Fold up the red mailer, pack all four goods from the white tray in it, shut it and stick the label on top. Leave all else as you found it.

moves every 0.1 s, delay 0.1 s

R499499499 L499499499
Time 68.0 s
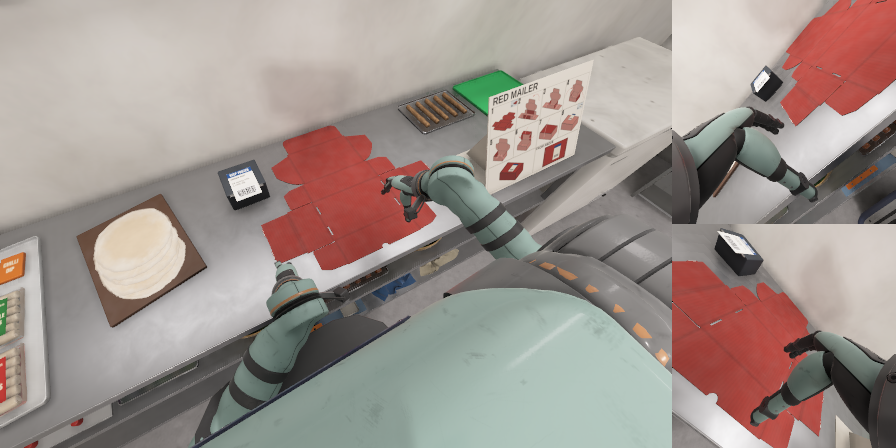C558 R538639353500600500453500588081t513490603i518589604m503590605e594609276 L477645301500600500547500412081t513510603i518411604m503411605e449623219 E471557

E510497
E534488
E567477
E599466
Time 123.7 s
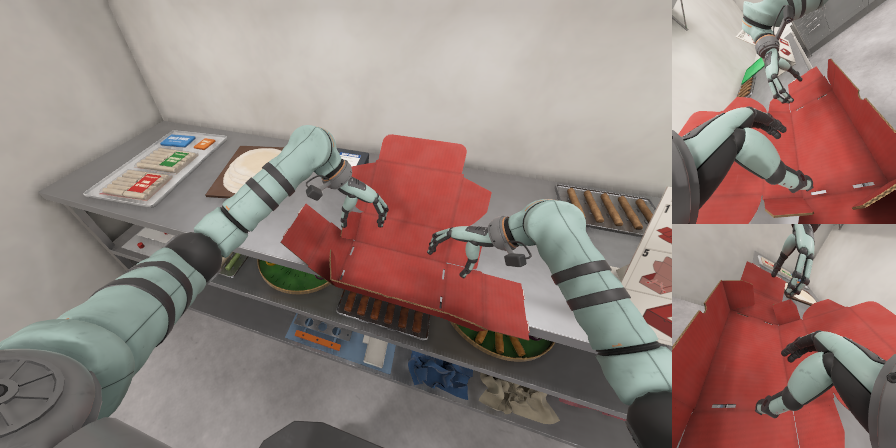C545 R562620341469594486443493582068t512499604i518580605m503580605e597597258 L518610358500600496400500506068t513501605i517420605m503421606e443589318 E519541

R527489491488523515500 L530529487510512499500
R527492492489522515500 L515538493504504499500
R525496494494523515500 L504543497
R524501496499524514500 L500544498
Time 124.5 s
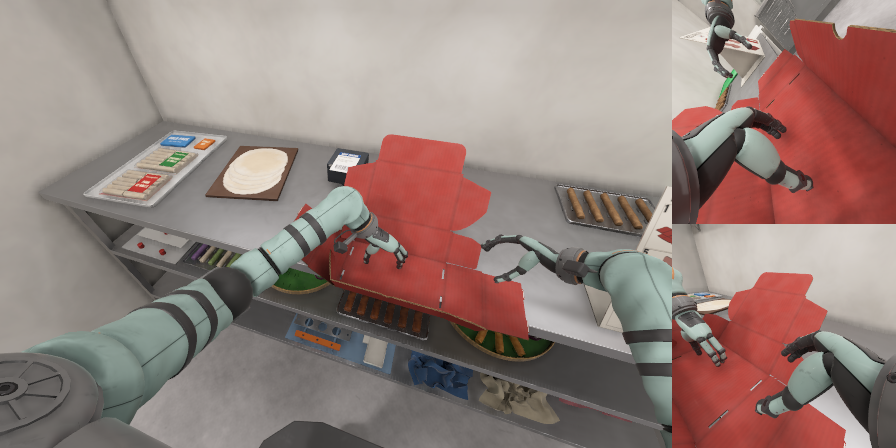C545 R582619338430570514512492599068t512499604i518580605m503580605e602606239 L527640355501600505401500517068t513501605i517420605m503421606e451600310 E519541

R522512501505526512500 L499508499m500499500
R522514502505526513500
R522514503506526513500 L498508500i501500500m500498500
R520513503505525511500
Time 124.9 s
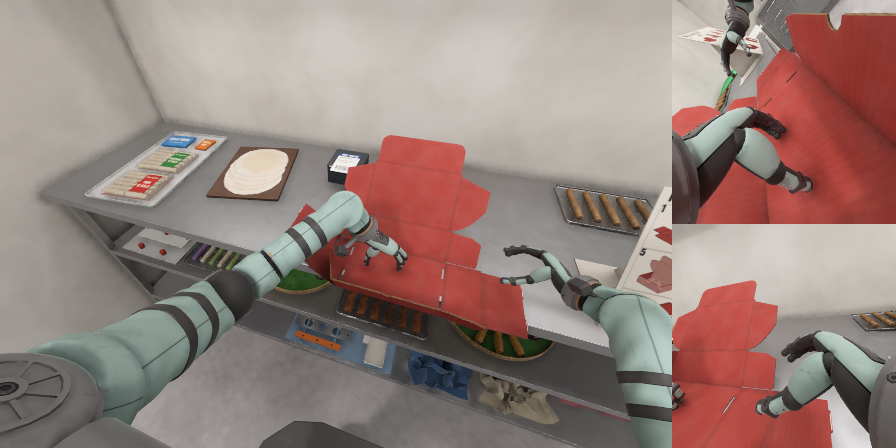C545 R593624340430553547551491586068t512499604i518580605m503580605e595615231 L528641356502600506401501517068t512502605i517421605m503422605e452601310 E519541

R511508502503516507500 Lt502499500i502499500m500497501
R502502501
R499500501
Lt502499500m500497501
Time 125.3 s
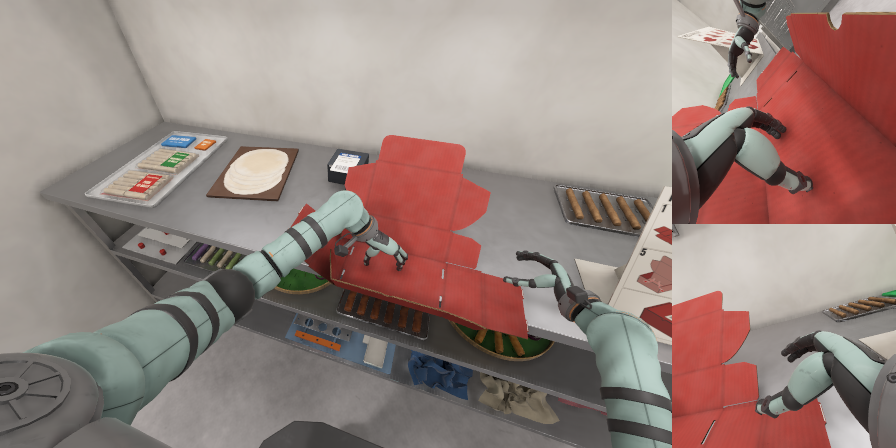C545 R598627341436545562567493574068t512499604i518580605m503580605e588620228 L528641356502600506401501517068t512502604i517420605m504422605e452601310 E519541

Lm500496501
Lt502498500
R500499502
hold
R499499501 Lm499496501
Lt502498501i501500501m499495501
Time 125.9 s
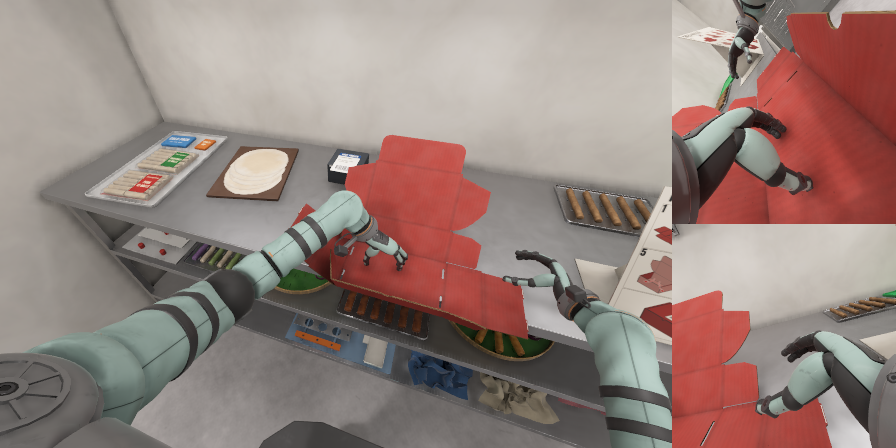C545 R598627342436545562566493574068t512499604i518580605m503580605e588620228 L528641356502600506401501517068t512501604i518420605m504421605e452601310 E519541

hold
hold
Rt501504500i500495500m500495500
Li502501500
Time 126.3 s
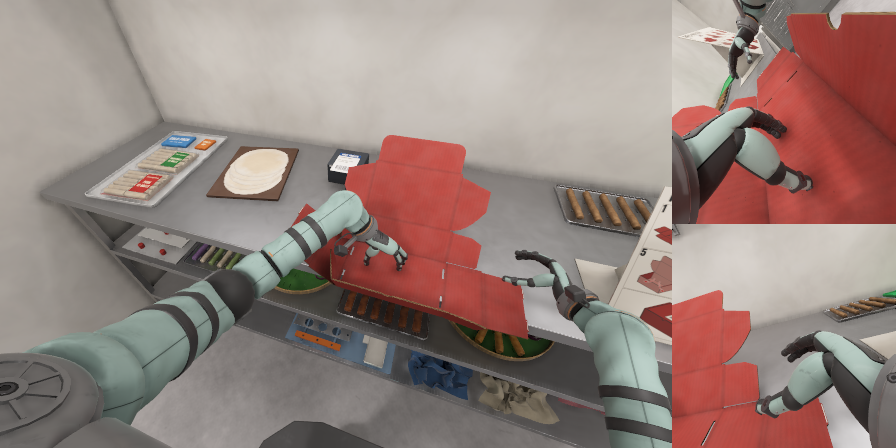C545 R598627342436545562566493574067t512500604i518579605m503579605e588620228 L528641356502600506401501517068t512501605i518420606m504421605e452601310 E519541

Ri500496500
hold
hold
Li501501500
hold
hold
Li501501500m499495501
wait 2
R500499501
R501501504 Li500501500
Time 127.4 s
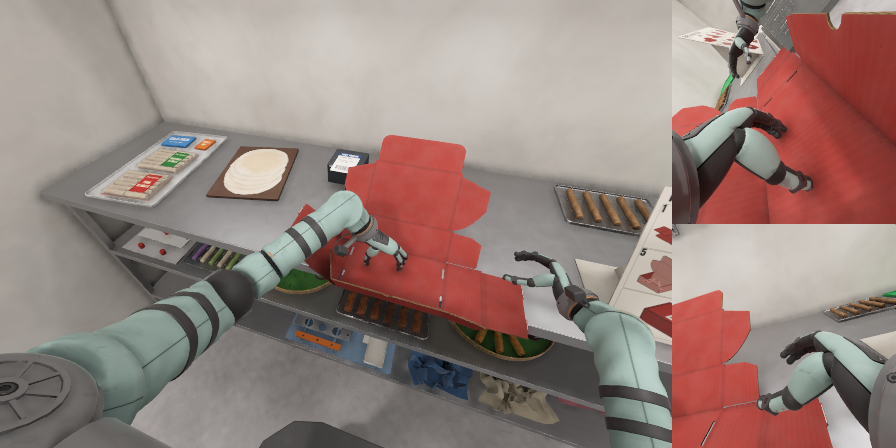C545 R598627342436545562566493574060t513503604i518575605m503575605e588620228 L528641356502600506401501517068t512501605i518420605m504421605e452601310 E519541

R502510522 Lm499494500
R503520541e496488540
R504525549
R501524549 Li500501500m499494501
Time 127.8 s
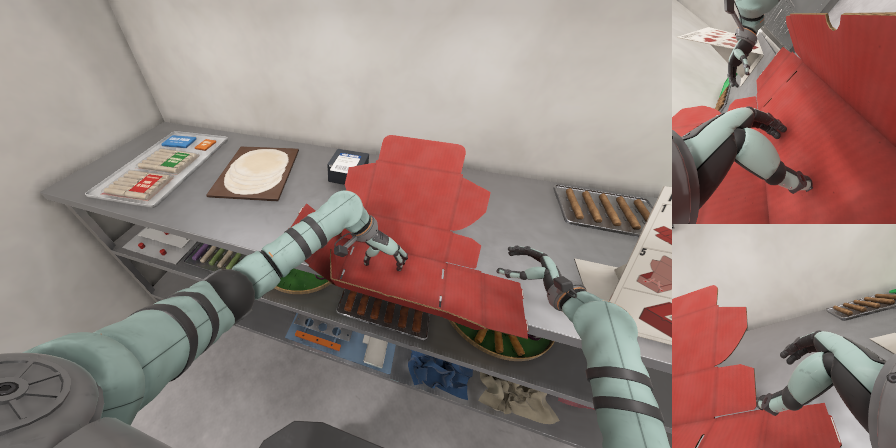C545 R599631351435545562566493575060t513503604i518575605m503575605e588617238 L528641356502600506401501517068t512501604i518420605m503421605e452601311 E519541

R488516537500501499500
R475508522499500500500 Lt503498501m500496501
R473501504492497506500
R477496490485493512500t500500501 Lt503498500
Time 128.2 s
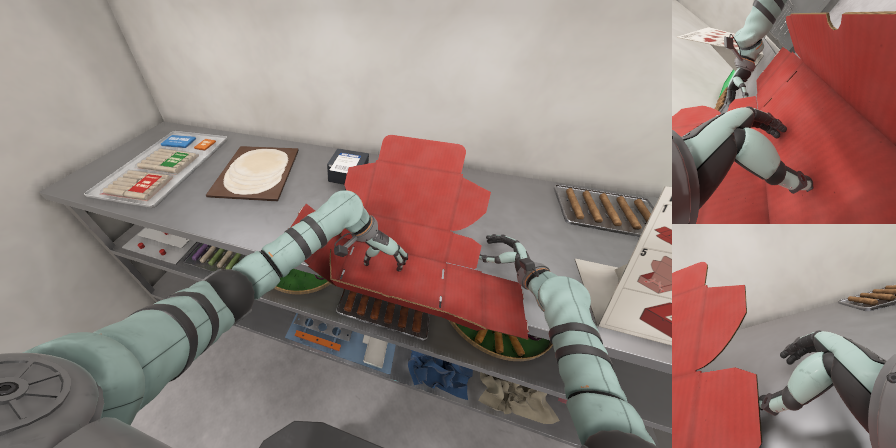C545 R593639366434545560565496576059t513504604i518575605m503575605e584610254 L528641356502600506401501517069t512501605i518420605m503419605e452601310 E519541

R478494487485489514500 Lm500497501
R476495490488487514500t500499501 Lt501497500i499503500m500500501
R473496498493489510500t500498501 Lt501491501i499506501m501504500
R471497506496492506500t500496500 Lt501490501m501505500
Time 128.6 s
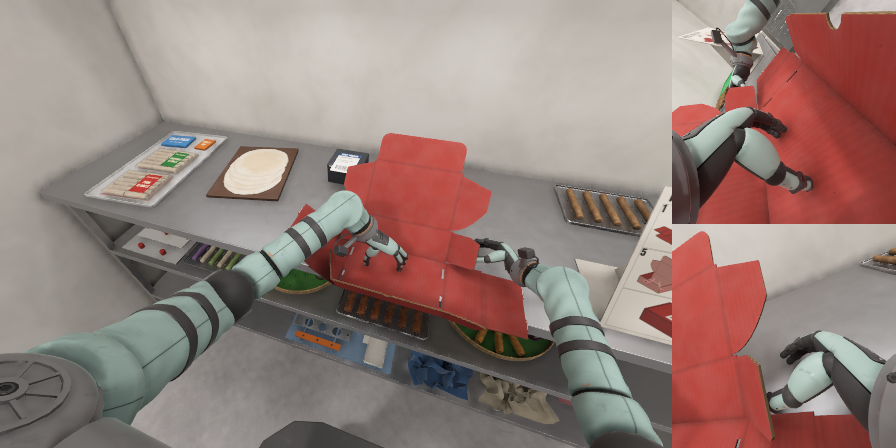C545 R583637362419541542553521582058t513505605i518575605m503575605e586609254 L528641356502600506401501517069t512502604i518421605m503419605e452601310 E519541

R471498511497494504500t501495499 Lt501492501i500504501m501503500
R472498515496496503500t501498498 Lt501494501i500503501
R472496516490498504500 Lt501496500i500502500m500501500
R476495514485500506500
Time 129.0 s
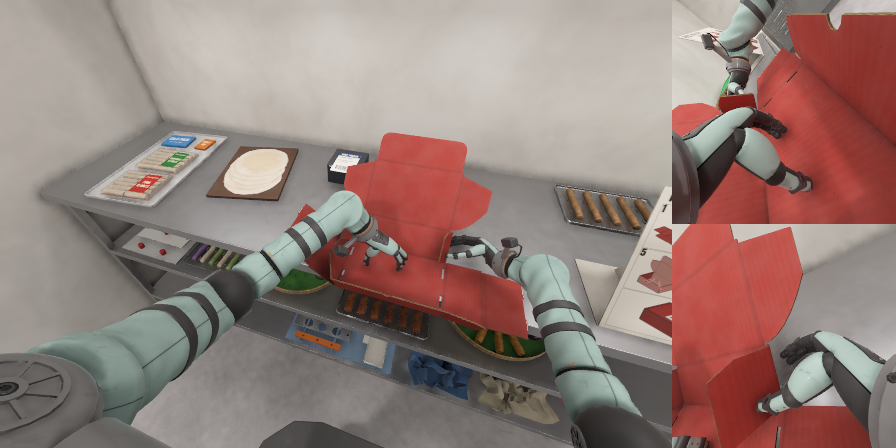C545 R571636365412536531543529586062t512501604i518575605m503575605e582605261 L528641356502600506401501517068t512501604i518421605m504421605e452601310 E519541

R501496504489500504500t501501500 Lt501497500i500501500m500500501
R527497493497500501500t501502500
R536496480505501497500t501503500 Lt501498501
R533494470511501495500t501503500
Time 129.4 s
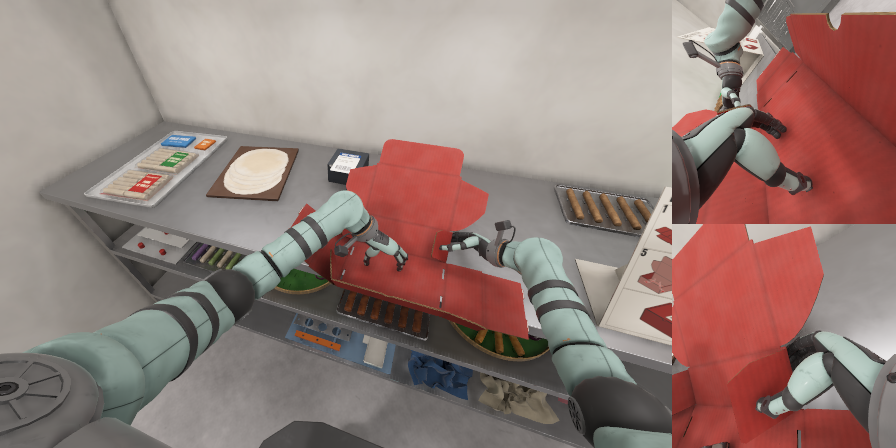C545 R573635366410535526540542581061t513502604i518575605m503575605e586603262 L528641355502600506401501517068t512501604i518421605m504421605e452601310 E519541

R526491460516501493500 Li500501500
R519490454519501491500 Lm500499500
R515490451521501491500
R511491450520500492500
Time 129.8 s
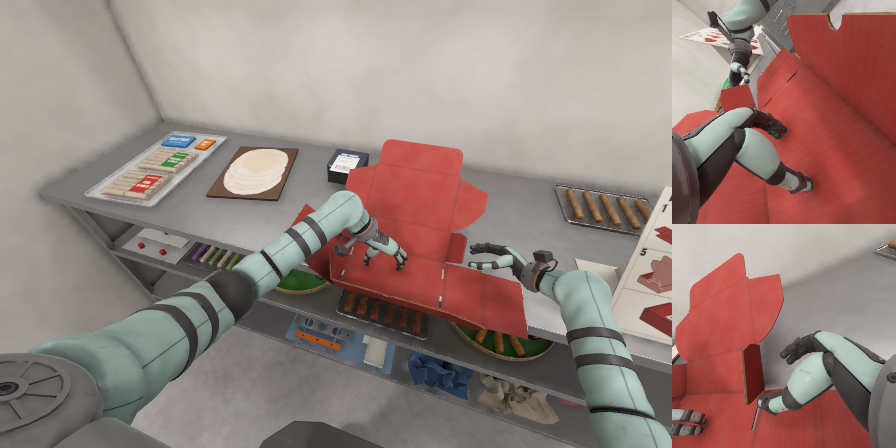C545 R583631348416538537546516587059t514504604i518575605m503575605e588617238 L528641356502600506401501517068t512502604i518421605m504422605e452601310 E519541

R505495448513498496500e492519448 Lt501498500
R499498446505497500500e494513450
R496500445502496502500e495508450
R493502446502496502500e494505451
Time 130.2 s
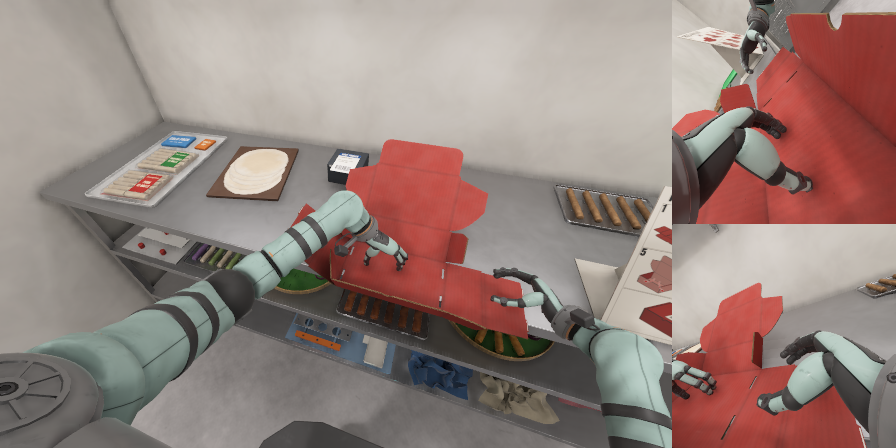C545 R585630325417537542545500589058t514504604i518575605m503575605e586623215 L528641356502600506401501517068t512502604i518421605m504421605e452601310 E519541

R488503447503495501500e488504451
R482504449506494500500
R473505455513493497500
R464509466517493494500
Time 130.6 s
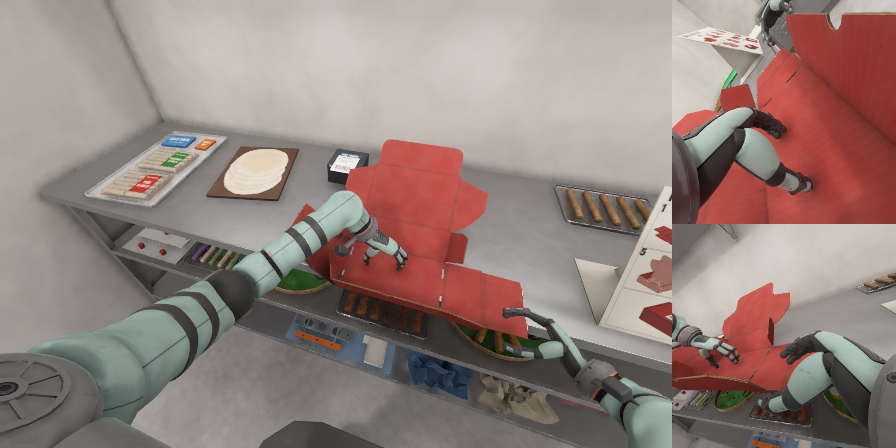C545 R578631303415535539539493592058t514504604i518575605m503575605e577625196 L528641356502600506401501517068t512502604i518421605m504421605e452601311 E519541

R464514492512495496500e470505493
R470516517505498499500e487505512
R484510528
R497501530m500500501
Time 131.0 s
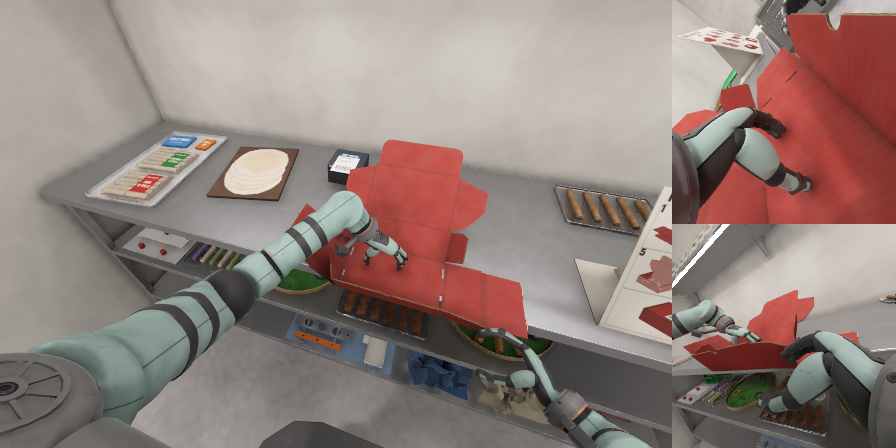C545 R565637302414533539533478592058t514504604i518575605m503575605e569627198 L528641356502600506401501517068t511502604i517421605m503421605e452601311 E519541

R498496530m500501501e516500523
R492496527m500502501e514499519
R484497522m500503501
R477497517i500502500m500501500e498501510
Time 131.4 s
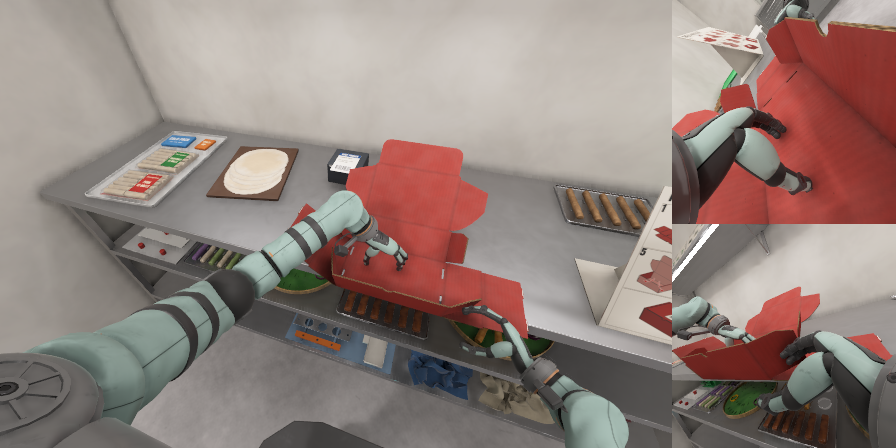C545 R562637314414533539533478592058t514504604i518574605m503576606e573627207 L528641356502600506401501517068t512502604i517421605m503421605e452601310 E519541

R472497512i500503500e500500505
R470496508i500503500m500499499e496501503
R470492508e500500504
R475490507i501500501e503500504
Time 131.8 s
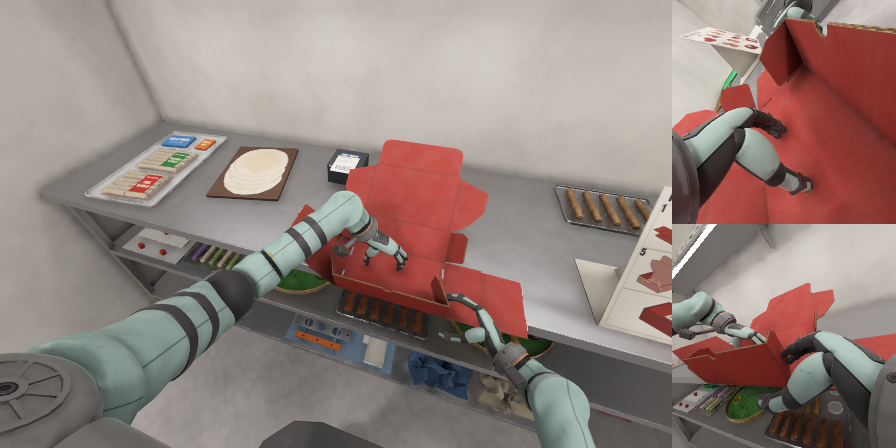C545 R551635319414533539533478592060t514504604i517578605m503576605e572627209 L528641356502600506401501517068t512502604i517421605m503421605e452601310 E519541

R502493498i501497501
R529495489i501496500m500499500
R543493486
R548489489i499497499
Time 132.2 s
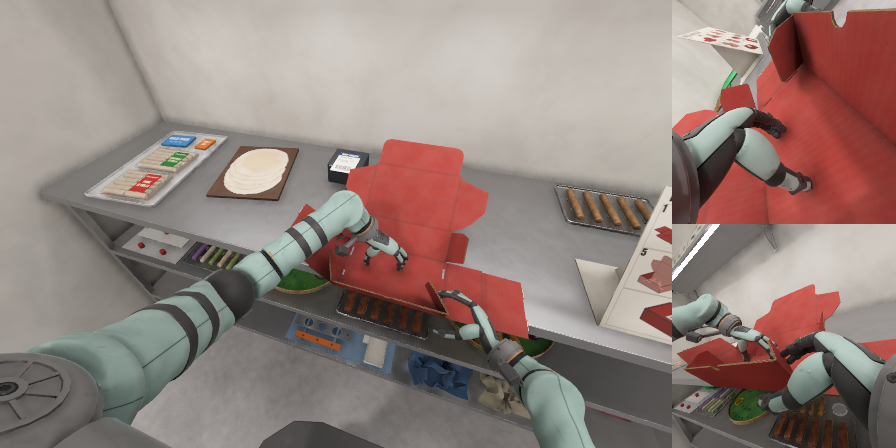C545 R555632317414533539533478592059t514504604i518575606m503576605e580625205 L528641356502600506401501517068t512502604i518421605m504421605e452601310 E519541

R548484498499500502500i499500500
R546479509496500505500i499501500
R538475526491499511500
R529474541487499517500i500501500
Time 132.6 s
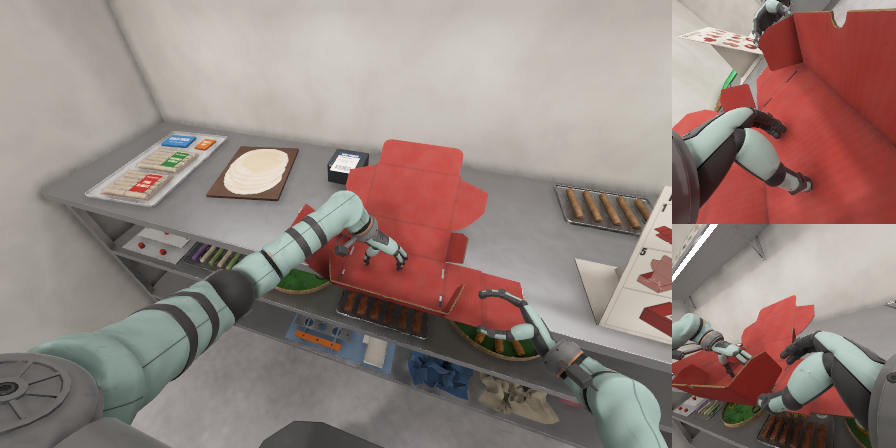C545 R576625318412530537534484593058t514504604i517575605m503575605e595618211 L528641356502600506401501517068t512502604i517421605m503421605e452601311 E519541

R524474548485500520500
R521475546486500519500
R512484528491501512500
R503494510
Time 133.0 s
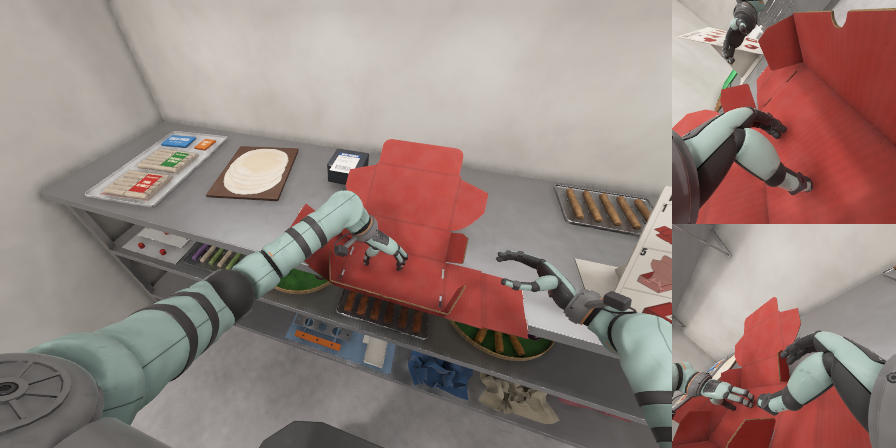C545 R585614334406512532533510594059t514504604i517575605m503575605e603611227 L528641356502600506401501517068t512502604i518421605m504421605e452601310 E519541

hold
hold
hold
hold
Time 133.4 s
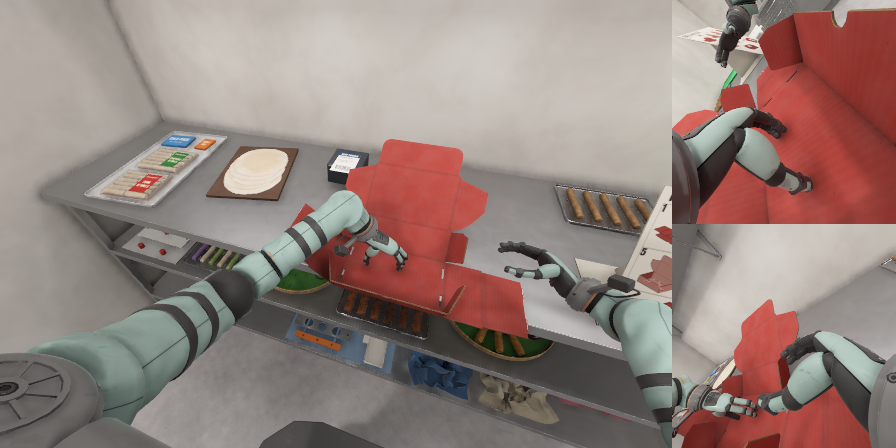C545 R586613337406510533534514593059t514504604i517575605m503575605e604610229 L528641356502600506401501517068t512502604i518421605m504421605e452601310 E519541

R499501500
hold
R499500501
hold
hold
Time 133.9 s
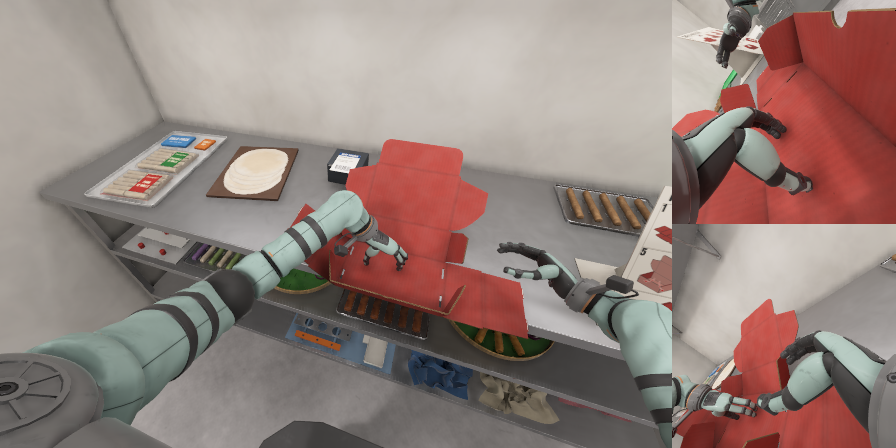C545 R586613337406510533534514593059t514504604i517575605m503575605e604610229 L528641356502600506401501517068t512502604i518421605m504421605e452601310 E519541

hold
Rt497489500i500503501m500513500
Rt497485499m500514500
Rt497484498i500504501
Rt498485496i500505500
Ri500507499m500502500
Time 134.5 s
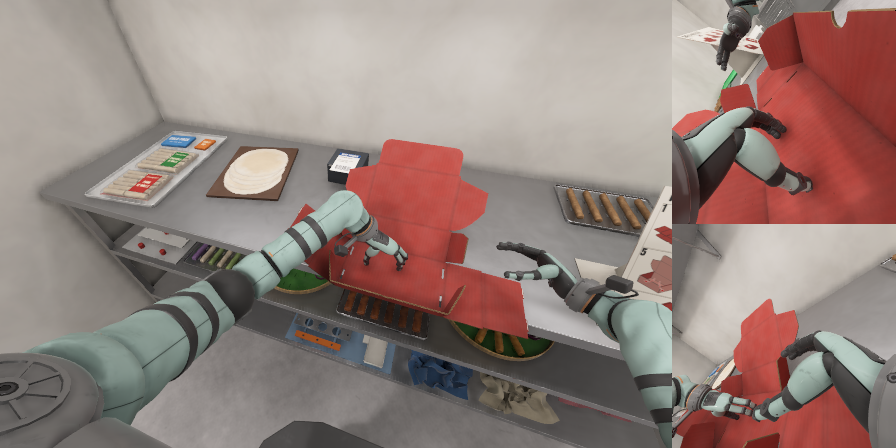C545 R586613337406510533534514593081t511489603i518580606m503588605e604610229 L528641356502600506401501517068t512502604i518421605m504421605e452601310 E519541

Ri500508498
Ri500506498
hold
hold
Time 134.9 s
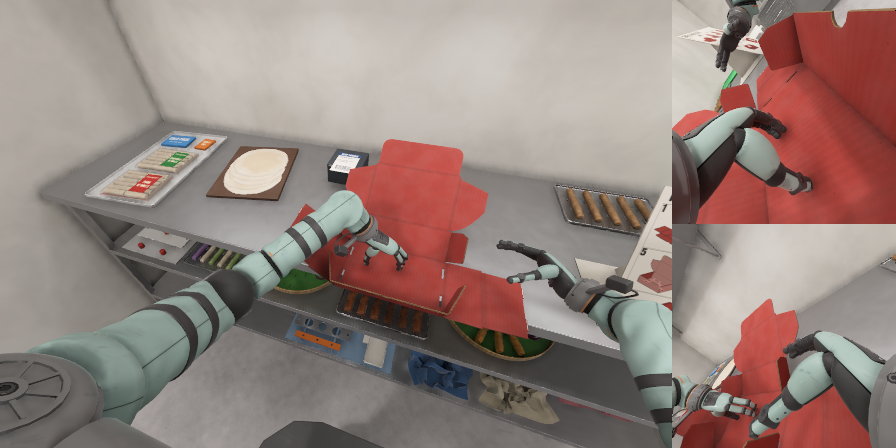C545 R586613337406510533534514593081t510481600i518588605m503590605e604610229 L528641356502600506401501517068t512502604i518421605m504421605e452601310 E519541

hold
hold
R500499500
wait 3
R494501522499500500500
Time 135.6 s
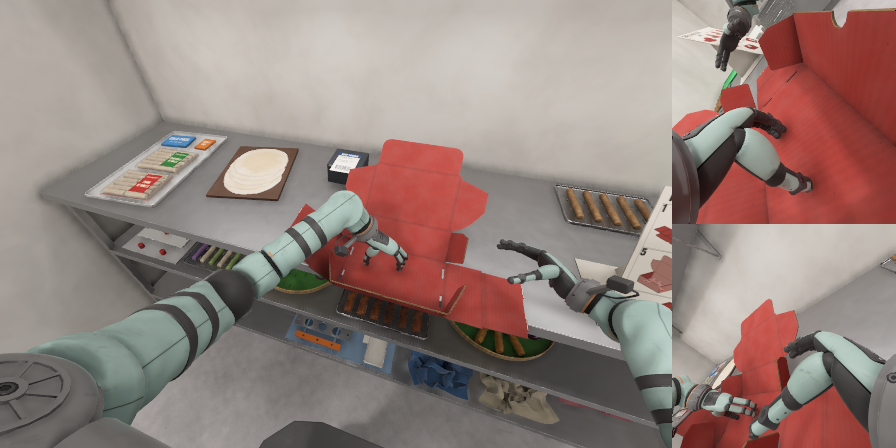C545 R586613337406510533534514593081t510481600i518589604m503590605e604610229 L528641356502600506401501517068t512502604i518421605m504421605e452601310 E519541

R488503544498500500500
R483504551497500500500
R479505546
R472507533499501500500
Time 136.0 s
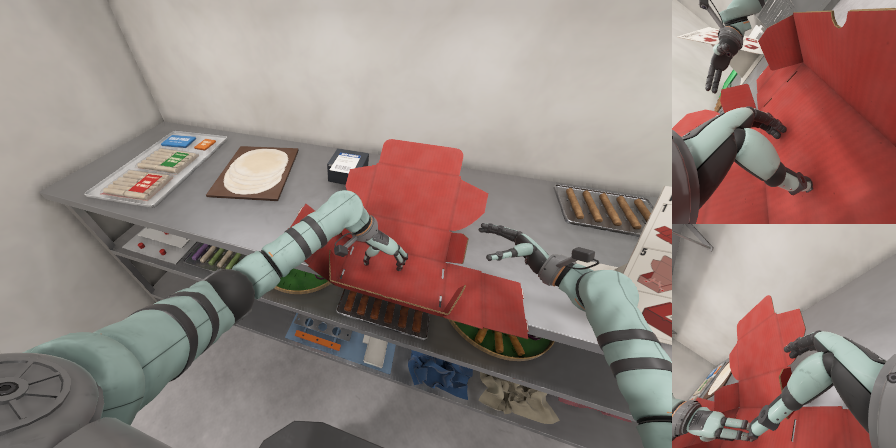C545 R581615354406510532533516593081t510481600i518589604m503590605e600607244 L528641356502600506401501517068t512502604i518421605m504421605e452601310 E519541

R468509518
R475510503
R485509492
R491503486
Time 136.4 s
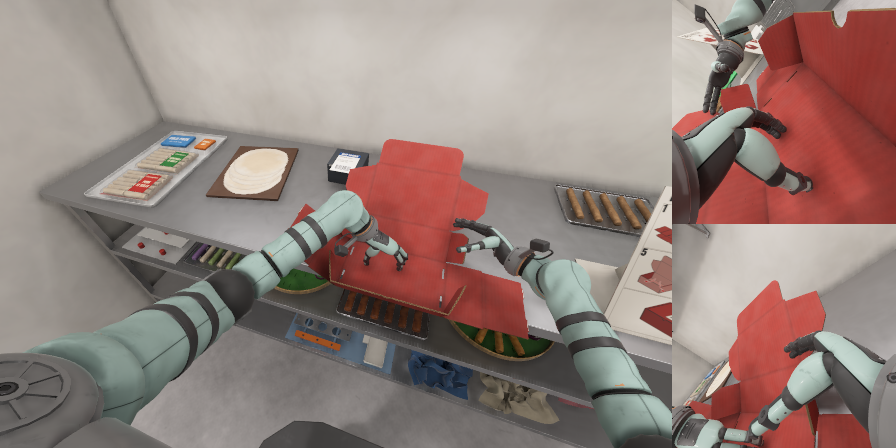C545 R570619359406510532534517593081t510481600i518589604m503590605e592607252 L528641355502600506401501517068t512502604i518421605m504421605e452601310 E519541

R493496484
R493494483
R494495483
R494497483m500499500
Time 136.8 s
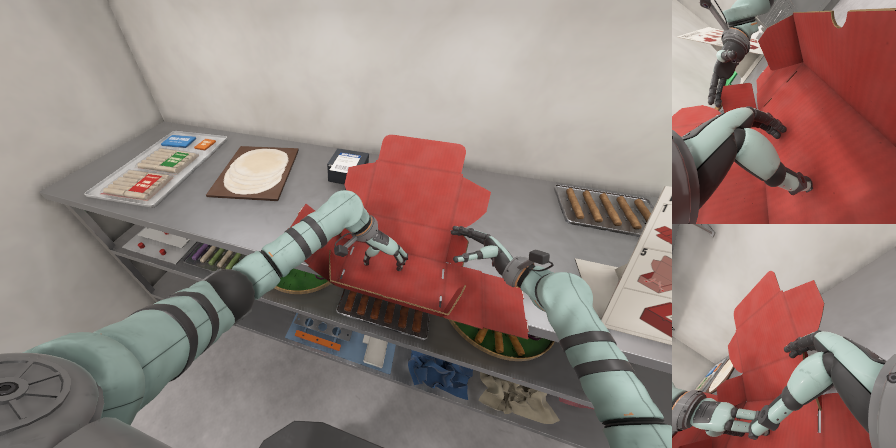C545 R566618352406510533534517592081t510481600i518589604m504590605e594611244 L528641356502600506401501517068t512502604i518421605m504421605e452601310 E519541

R494499483m499498500
R493500483
R493502484m497497500
R494504484
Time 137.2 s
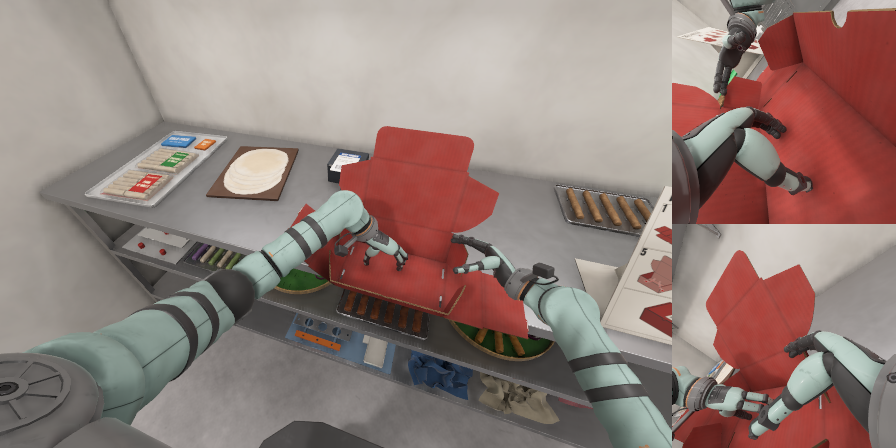C545 R563618344406511533534516592081t510481600i518589604m505589605e596613235 L528641356502600506401501517068t512502604i518421605m504421605e452601310 E519541

R494506484500499500500m495499500
R496507490505499498500m495501500
R498508496510499497500m494502500
R499509498512500496500m494504500
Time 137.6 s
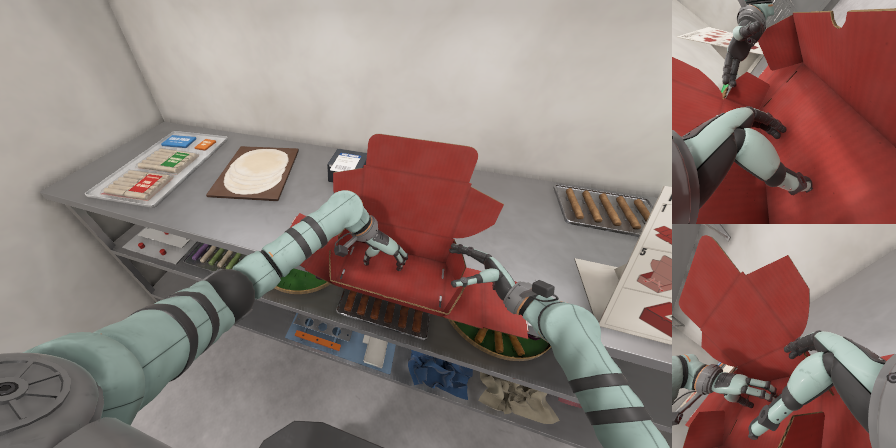C545 R562620339406511533534510594081t510481600i518589604m503588605e595616231 L528641356502600506401501517068t512502604i517421605m503421605e452601311 E519541

R499509499512500496500m494505500
R499509499512500496500
R499509500512500496500t500501500m495501500
R499507501507500498500m497497499
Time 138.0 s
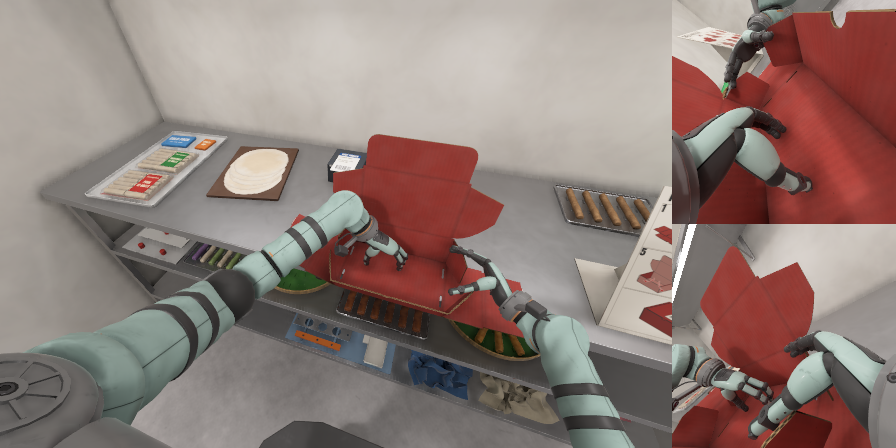C545 R562622338407511535534488593081t511481600i518589604m502594605e586621230 L528641356502600506401501517068t512502604i517421605m503421605e452601311 E519541

Rm498493499
R500503501m499492499
Rt499500500m499491500
Rm499493501
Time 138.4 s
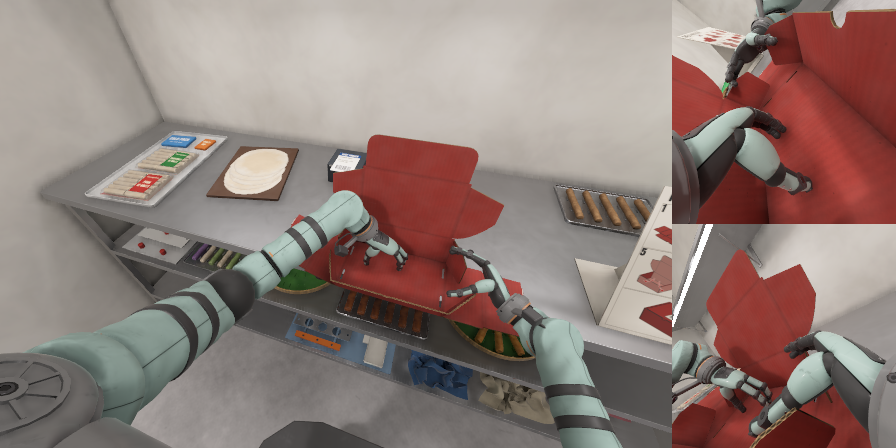C545 R562623338407511536534483593081t511482600i518589604m504587604e582622230 L528641356502600506401501517068t512502604i517421605m503421605e452601310 E519541

Rm498496502
Rm498501503
Rm497503502
Rm495506501
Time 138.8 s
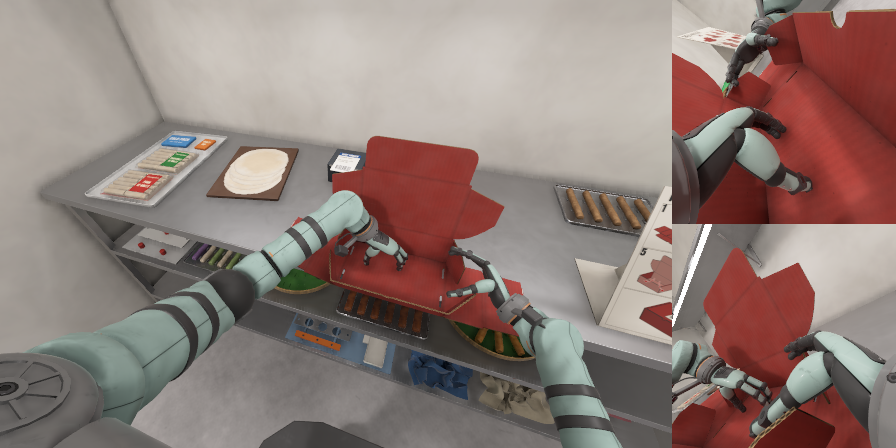C545 R561624338407511536534483593081t510482600i518589604m504586606e582622230 L528641356502600506401501517068t512502604i517421605m503421605e452601310 E519541

Rm494508499
Rm493508497
Rm493505496
Rm493501496
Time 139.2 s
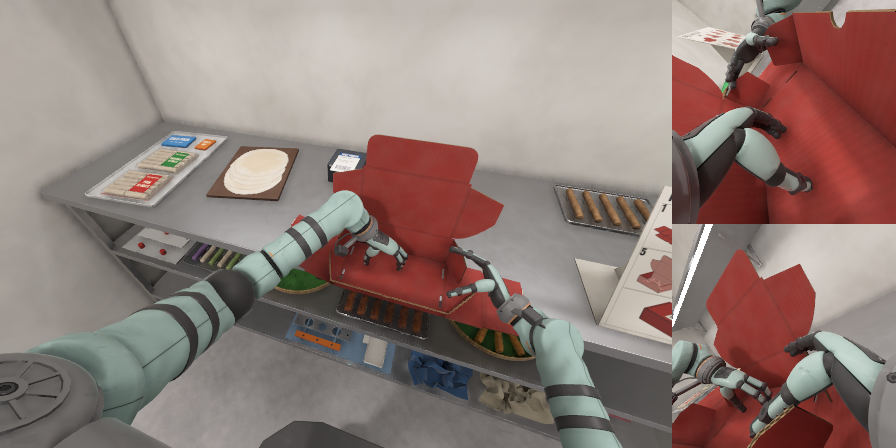C545 R562623338407511536534483593081t510482600i518589604m503596604e582622230 L528641356502600506401501517068t512502604i517421605m503421605e452601311 E519541

Rm495496498
Rt500499500
Rm496496500
hold
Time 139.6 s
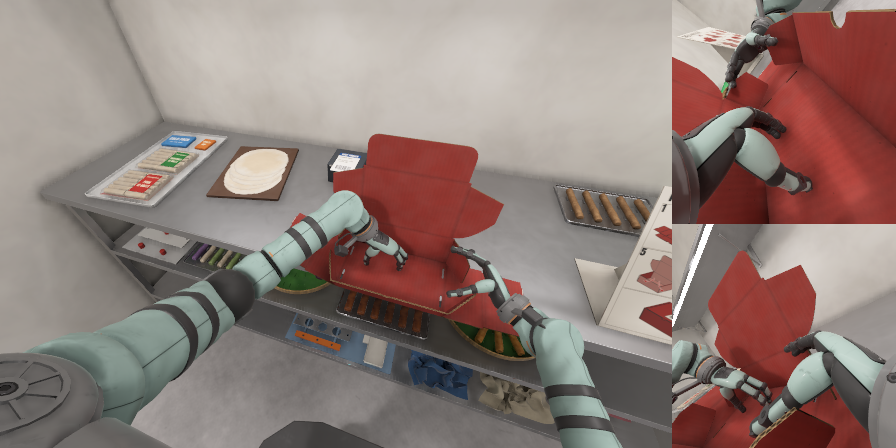C545 R562623338407511536534483592081t510482600i518589604m502593602e582622230 L528641356502600506401501517068t512502604i517421605m503421605e452601311 E519541

hold
R500501502496500502500
R501499503493500503500
R501498504491500503500
R501497504491499504500
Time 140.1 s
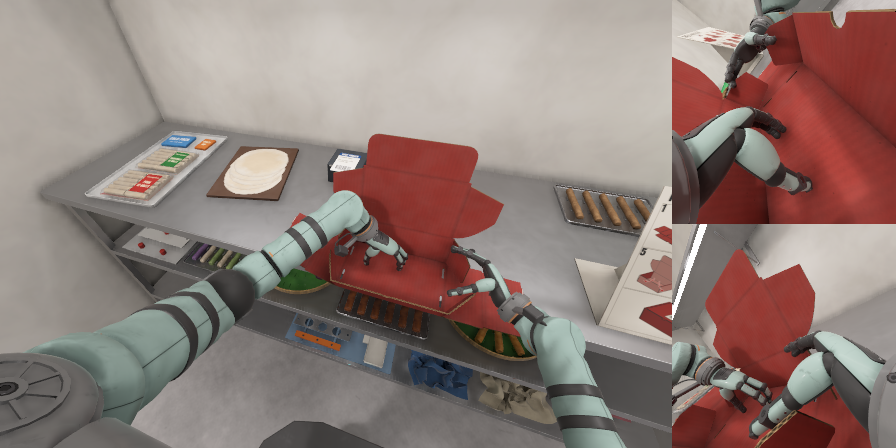C545 R562623339407511536534487593081t510482600i518589604m502593602e584621230 L528641356502600506401501517068t512502604i517421605m503421605e452601311 E519541

R501497504490499504500 L498497500
R501497505490500504500 L498479499
R500497505490500504500 L493460499498496500500
R500497503490499504500 L484453499495491500500t500501500i500499500e483490508
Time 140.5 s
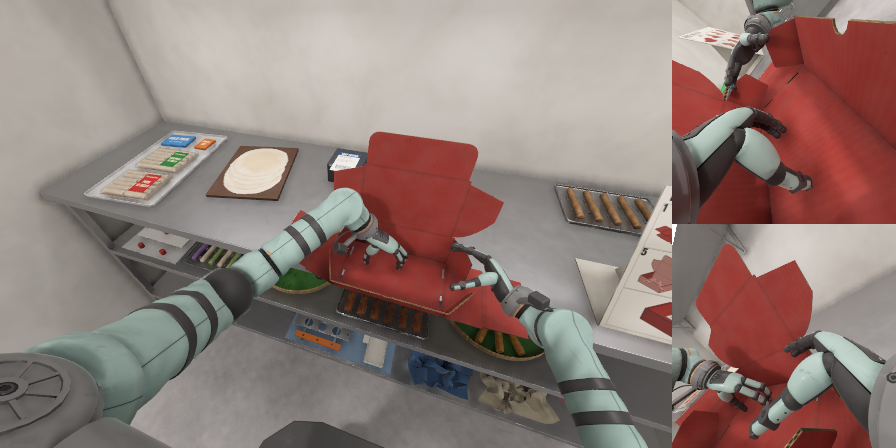C545 R562620340407511534535502594081t510482600i518589604m503592602e591618230 L527635355501600505401500516067t513500604i518421605m504420605e449599311 E519541

R500498501493499503500 L477452500493486500500
L473452501492484500500
L468458501490482499500
R499502500498500501500 L463466500488481496500
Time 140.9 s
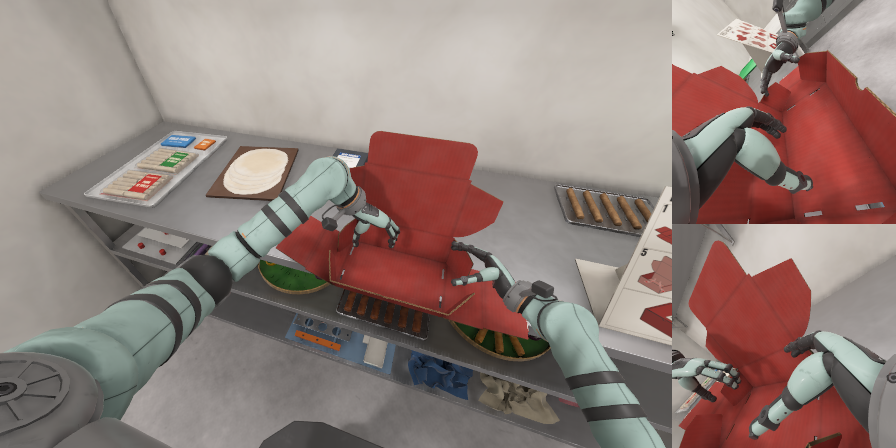C545 R562619340406511533534508594081t510481600i518589604m502592602e594616231 L518618355501600497400501498068t513501604i518421605m504420605e441595315 E519541

L460478498486480493500
R499502500 L457488496484479491500
L455494496483479489500e461510478
L454498495482479488500e462512473
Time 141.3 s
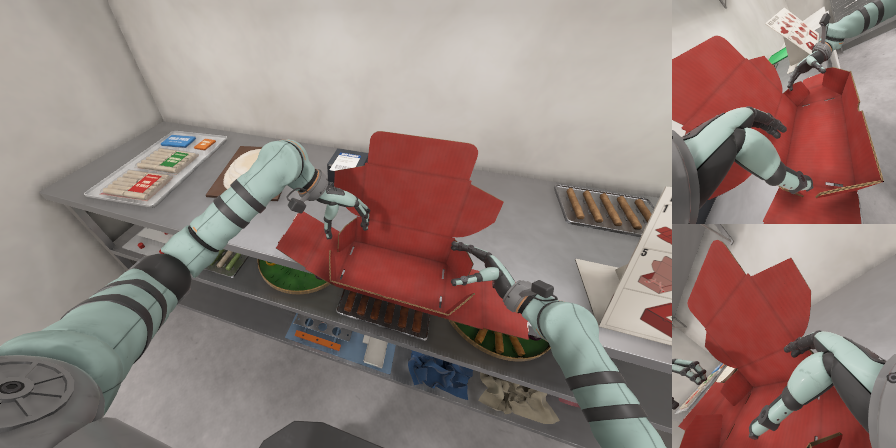C545 R562619341406511533534509594081t510481600i518589604m502592602e594616231 L500607354517596477407507463068t513501604i518420605m504420605e419595309 E519541

L454499495482479489500e462509471
L455499495483480489500e464507469
L455499494483480489500e467506466
L455499493483479489500
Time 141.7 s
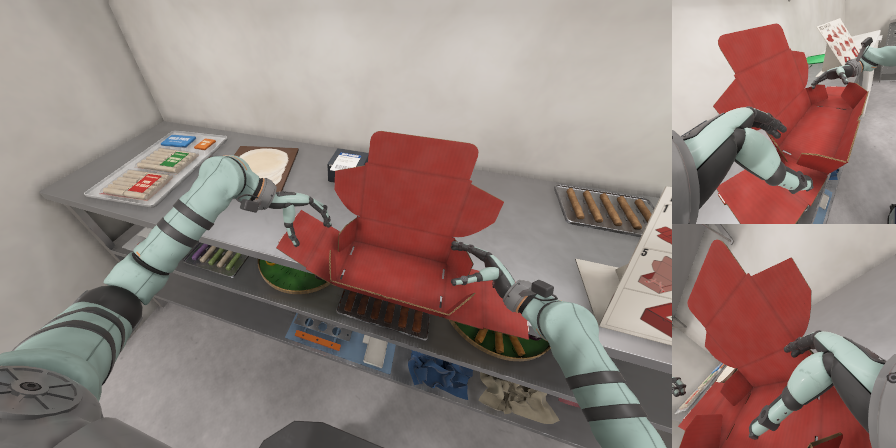C545 R563619341406511533534509594081t510481600i518589604m502592602e594616231 L483606352539585464423509437068t513501604i518420605m504420605e407598299 E519541

L458503494484479489500
L461509495485479489500
L466516495488478488500
L471525496493476488500e501526452
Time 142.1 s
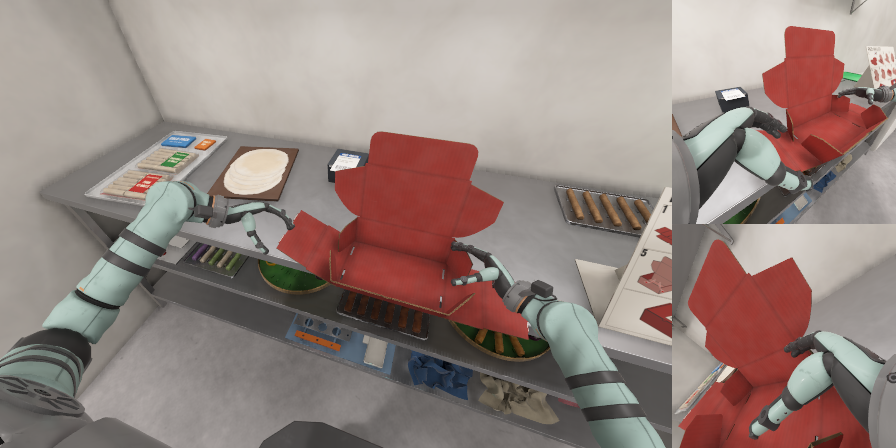C545 R563620341406511533534509594081t510481600i518589604m502592602e594616231 L465608350564567463448502415068t513501604i518420605m504420605e395601283 E519541

L474532497496474488500
L477535497496474488500
L484526498497481492500
L494512499499492497500
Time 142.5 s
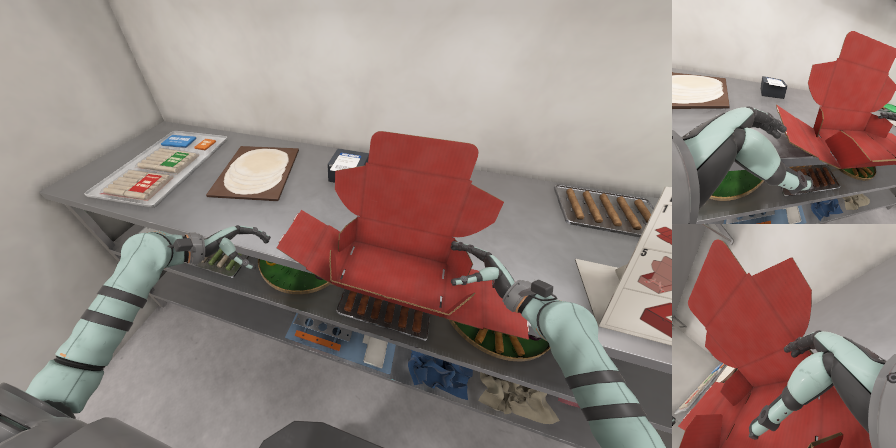C545 R563619341406511533534509594081t510481600i518589604m502592602e594616231 L452622349587548489488500401068t513501604i518420605m504421605e400614259 E519541

hold
hold
Rm495500500
hold
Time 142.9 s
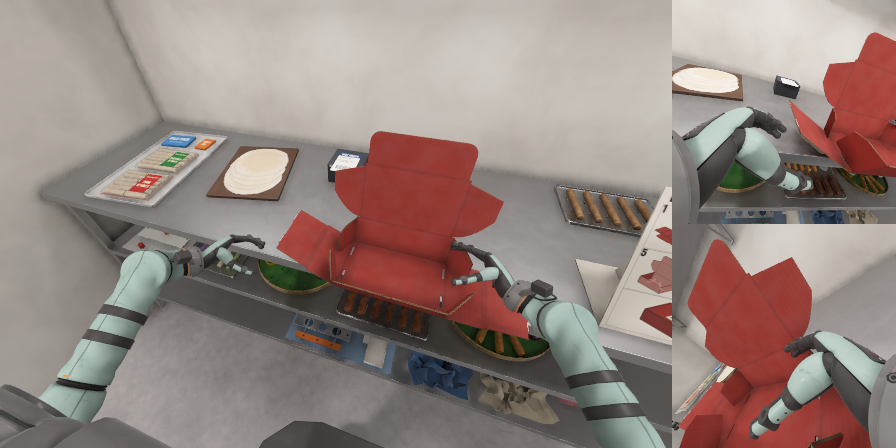C545 R563620341406511533534509594081t510481600i518589604m502592602e594616231 L452624349588547492491500400068t513501604i518420605m504420605e400614258 E519541

hold
L501498500
hold
L501498499
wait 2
Lt499507499i500500501m500492500
Lt498509499i500499501m500490500
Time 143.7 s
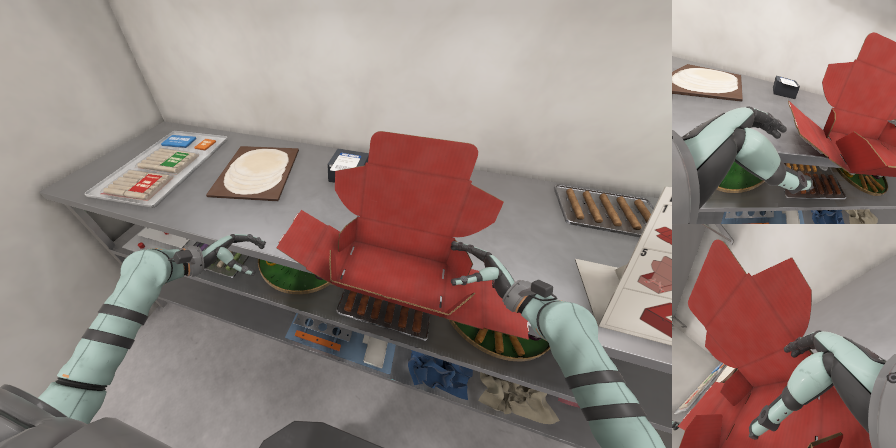C545 R563619341406511533534509594081t510481600i518589604m502592603e594616231 L452623349588547492491500400069t513501604i518420605m504420605e400614258 E519541

Li500499501
Li500496500
Li500495499
Li500494498
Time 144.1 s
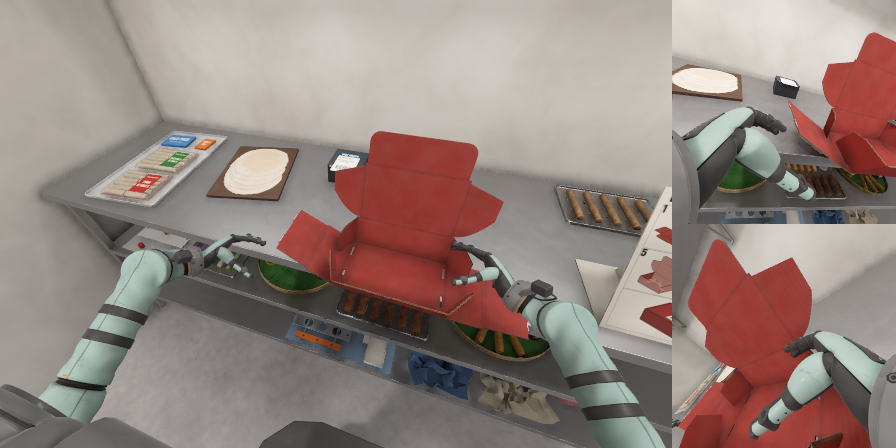C545 R563619341406511533534509594081t510481600i518589604m502592603e594616231 L452623349588547492491500400081t511510603i518417606m504411605e400614258 E519541

Li500495498
Li500496499
Li500499500
Li500499500
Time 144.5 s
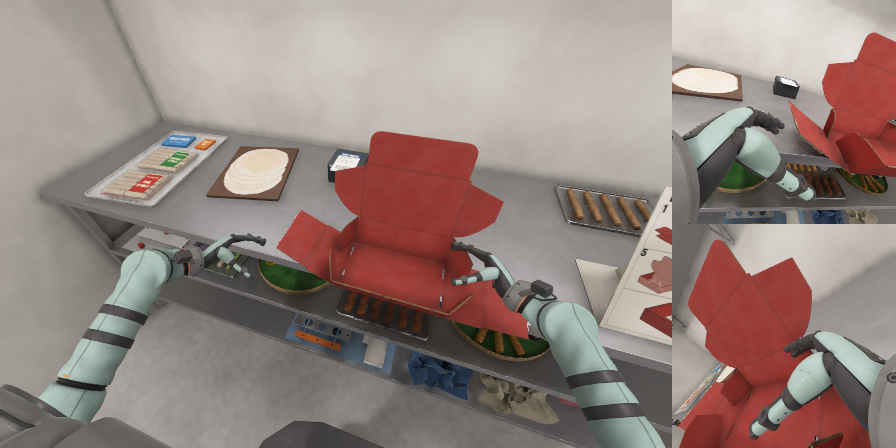C545 R563619341406511533534509594081t510481600i518589604m502592603e594616231 L452623349588547492491500400081t510510603i518411604m504411605e400614258 E519541

hold
hold
R501501501 L518509500
R501501502 L535519500499499501500
R502501503 L541519500500499501500e527516501
